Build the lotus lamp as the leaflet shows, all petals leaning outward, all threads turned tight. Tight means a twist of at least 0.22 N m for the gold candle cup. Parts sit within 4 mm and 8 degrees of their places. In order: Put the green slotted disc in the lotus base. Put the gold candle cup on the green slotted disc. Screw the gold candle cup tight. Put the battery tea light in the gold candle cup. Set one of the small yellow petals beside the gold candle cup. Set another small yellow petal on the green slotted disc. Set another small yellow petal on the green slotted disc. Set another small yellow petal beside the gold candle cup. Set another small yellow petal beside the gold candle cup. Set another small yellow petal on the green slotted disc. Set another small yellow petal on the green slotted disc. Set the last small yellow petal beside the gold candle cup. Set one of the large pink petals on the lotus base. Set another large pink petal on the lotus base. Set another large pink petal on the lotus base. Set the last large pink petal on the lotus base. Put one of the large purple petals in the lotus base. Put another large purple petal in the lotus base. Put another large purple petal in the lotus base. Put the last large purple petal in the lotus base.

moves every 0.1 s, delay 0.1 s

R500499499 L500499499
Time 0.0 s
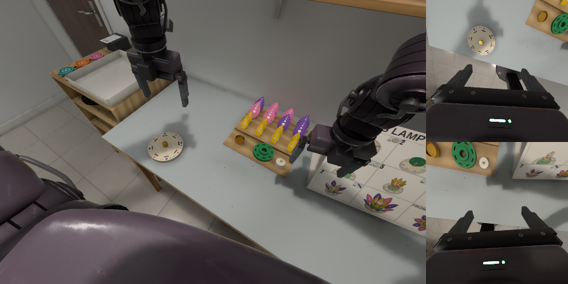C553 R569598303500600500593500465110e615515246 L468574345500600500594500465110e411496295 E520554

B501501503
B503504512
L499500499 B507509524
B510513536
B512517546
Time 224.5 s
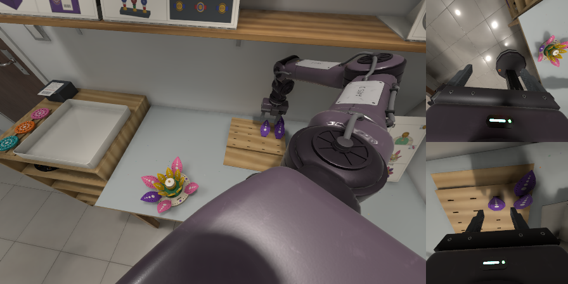C553 R572653396500600500598500480059e587550331 L385574250500600500571500570110e406496178 E455554

R499498497
hold
hold
R500512498
R500525498
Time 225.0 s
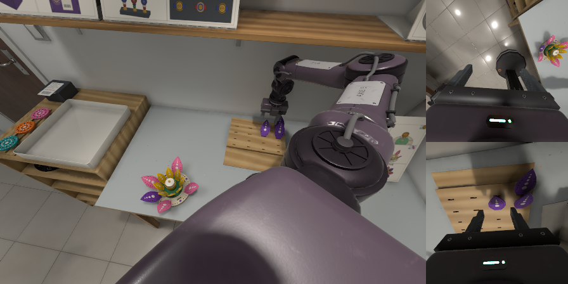C553 R572653396500600500598500480059e588550330 L385574250500600500571500570110e406496178 E455554

R500530499
R500527499
R500518498
R500509498
hold
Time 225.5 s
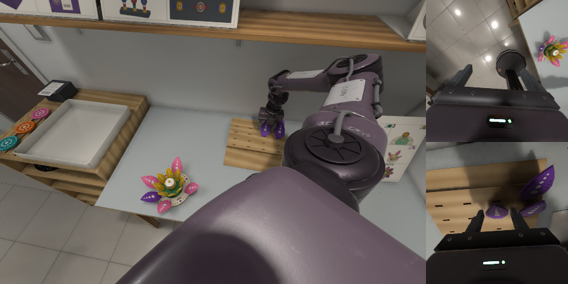C553 R572667395500600500598500480059e582553335 L385574250500600500571500570110e407496178 E455554

R500499499500500500500
R500499499500500500460
R500499499500500500460
R500499499500500500460
hold
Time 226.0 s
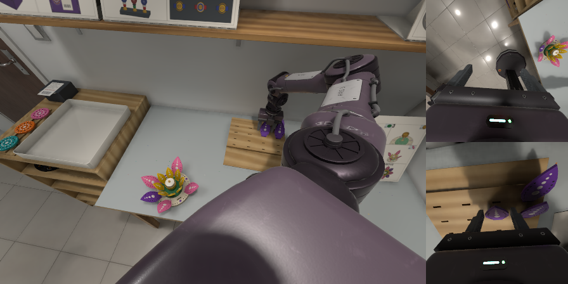C553 R572668396500600500598500480059e582554335 L385574250500600500571500570110e406496178 E455554

hold
R500498498500500500460
R500498498500500500490
R500498498500500500490
R500499498500500500490
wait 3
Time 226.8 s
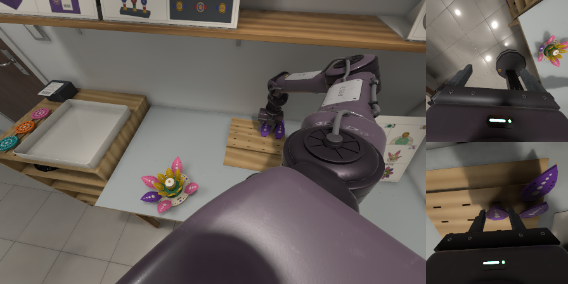C553 R572668396500600500598500480050e582554335 L385574250500600500571500570110e406496178 E455554

hold
R500495499
R500490499
R500487499
R498485498
R490482491
R478480483
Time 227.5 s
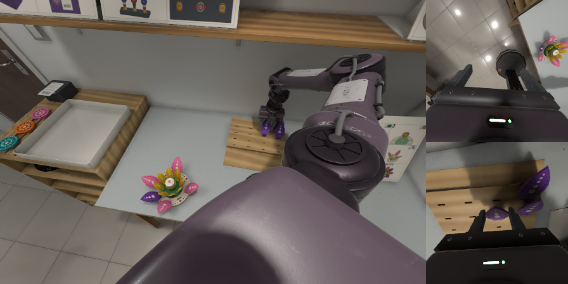C553 R571663396500600500598500480050e584552334 L385574250500600500571500570110e406496178 E455554

R465483477
R454486475
R446489475500498500500
R444492476500496500500
R444494476500493500500
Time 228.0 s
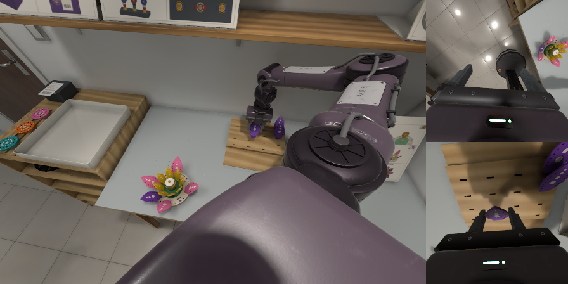C553 R550655385500600500598500481050e587550331 L385574250500600500571500570110e406496178 E455554

R443494476501489501500
R443494476501487501500
R444494476501486501500e473502519
R444494477501485501500e468500520
R443493477501485501500
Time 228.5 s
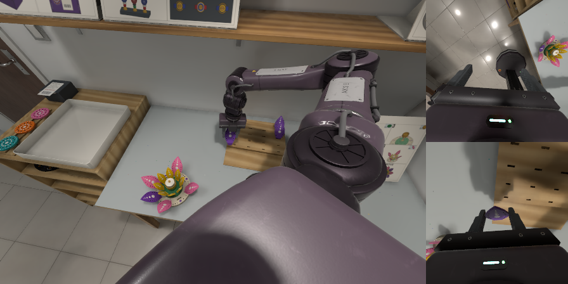C553 R519652372499600502600501501050e578552338 L385574250500600500571500570110e407496178 E455554

R444494476501486500500
R444494476501486500500
R444494477501486501500
R443494477501486501500
R444494476501486500500e445499509
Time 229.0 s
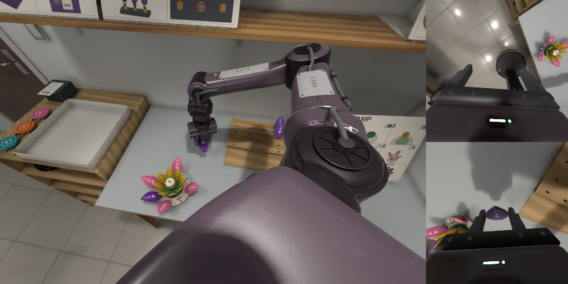C553 R487649360498600503596501529050e557553348 L385574250500600500571500570110e407495178 E455554

R445494476501486500500
R445496476502486501500
R446501475501487501500
R454510474501491500500
R464518473501495500500
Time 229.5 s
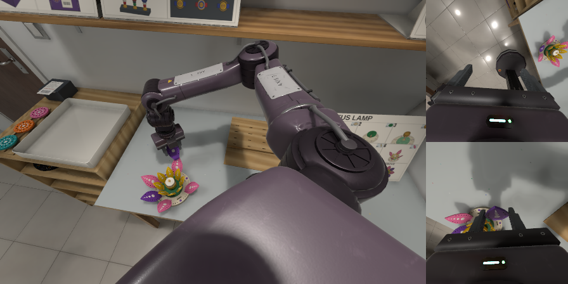C553 R456646347497600504585500553050e527552349 L385573250500600500571500570110e408495178 E455554

R479524477500497501500e470512490
R491526482500499501500
R500523488
R504517493
R503508496
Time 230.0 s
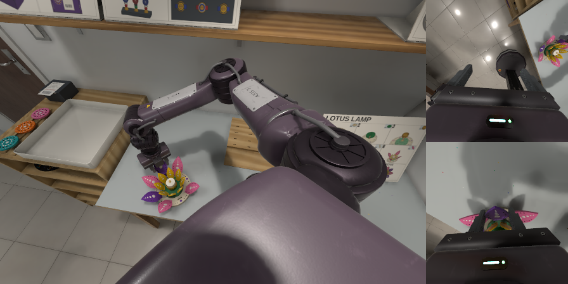C553 R445660336497600505582500558050e514561345 L386575250500600500571500570110e408496178 E455553

hold
hold
hold
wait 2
R503499501
hold
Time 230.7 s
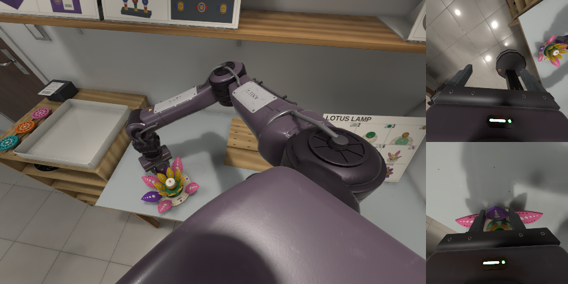C553 R445663335496600505582500558050e514562345 L385574250500600500571500570110e407496178 E455554

hold
hold
R501502500
R501505500
R501506499
R501505499
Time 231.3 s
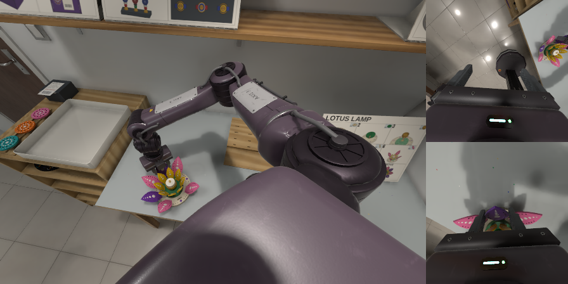C553 R446664336497600505582500558050e514563345 L385574250500600500571500570110e407496178 E455554

hold
hold
R501500500
hold
hold
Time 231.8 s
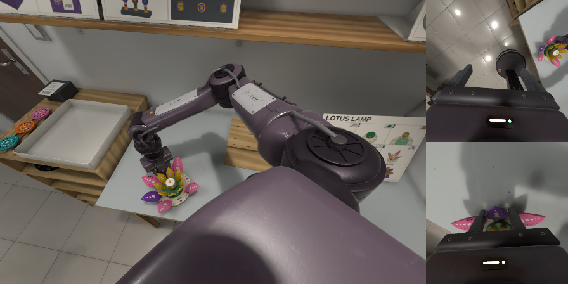C553 R446665336496600505582500558050e513563345 L385574250500600500571500570110e407496178 E455554

R501503500498500499500
R501506500496500498510
R501505500498500498506
hold
R501499499500500500500
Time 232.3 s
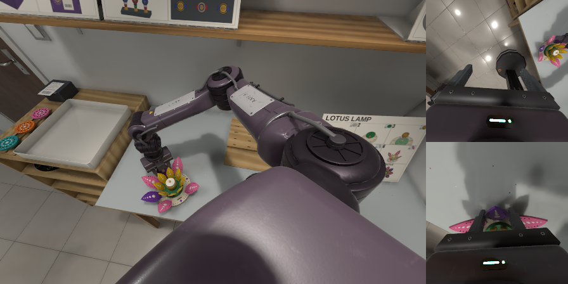C553 R445668336499600501582500558053e512565344 L385574250500600500571500570110e407496178 E455554

R501498499
R501494500
R501489500
R501484500
R503480500
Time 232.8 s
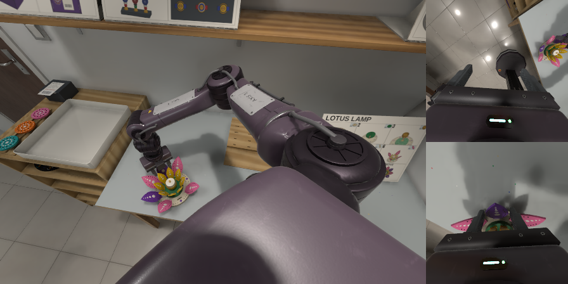C553 R445665336499600501582500558056e512564344 L385574250500600500571500570110e407496178 E455554

R510475503
R520471507500500500503e519483509
R536475514500502500500e533484511
R551483519500504500500e549487511
R558490522499508500500
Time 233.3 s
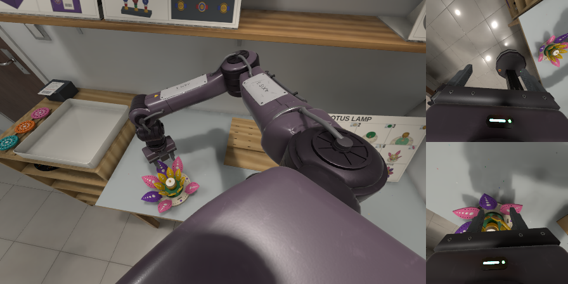C553 R455652339499600502582500557056e524556349 L385574250500600500571500570110e408496178 E455554

R561496523499511500500
R560498524500512500500
R560500523499513499500
R559500522499514499500e550493488
R560500522500514500500
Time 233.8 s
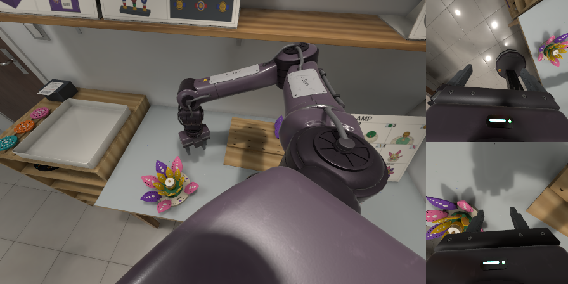C553 R487649352499600501592501539059e556553348 L385573250500600500571500570110e407495178 E455554

R560499522500514500500
R560500522500514499500
R559499523500513499500
R559499523500514500500
R559499523500514500500
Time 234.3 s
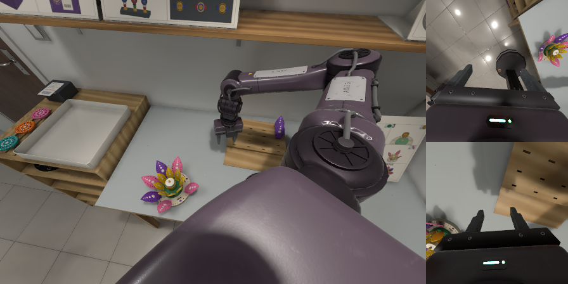C553 R520649365500600501599500513059e582551336 L385574250500600500571500570110e407496178 E455554

R559500522500514499500
R560500522500513499500
R559499522500512500500
R559498523500510500500
R559499522500508499500e504502495
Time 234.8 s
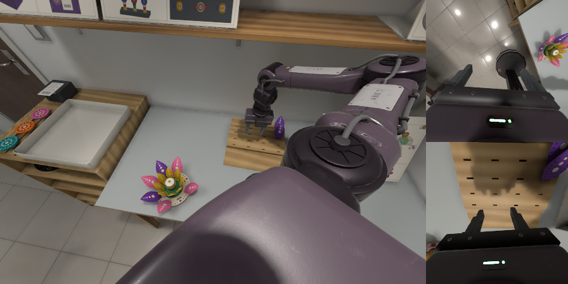C553 R553650378500600500599500487059e594549324 L385574250500600500571500570110e407496178 E455554

R555500520e501502498
R550501519500501500500e497502503
R543501516
R534503512
R524504508
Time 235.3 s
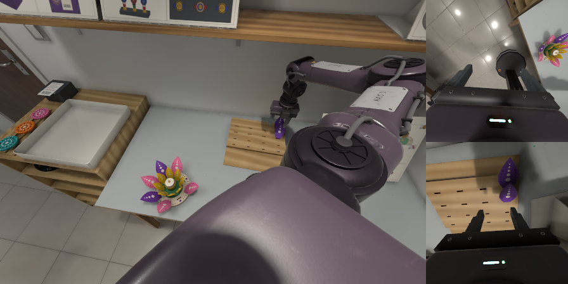C553 R582650389499600499598500480059e594549323 L385574250500600500571500570110e406496178 E455554

R515505505
R507503501
hold
hold
hold
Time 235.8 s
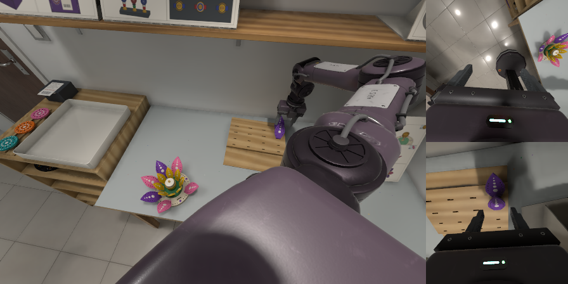C553 R590653392500600499598500480059e593549326 L385574250500600500571500570110e406496178 E455554

R500499499
R500506499
R500518499
R499527499
R499529498
R500523498
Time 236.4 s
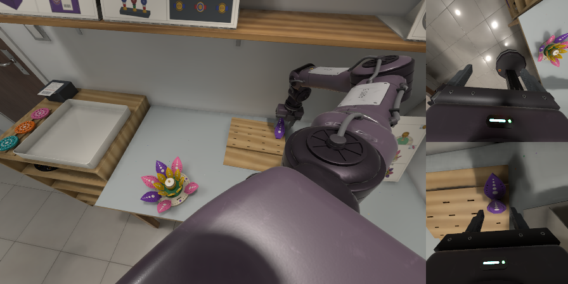C553 R590660392500600499598500480059e590551329 L385574250500600500571500570110e406496178 E455554

R500513498
R500505498
hold
hold
R500499499501500500460
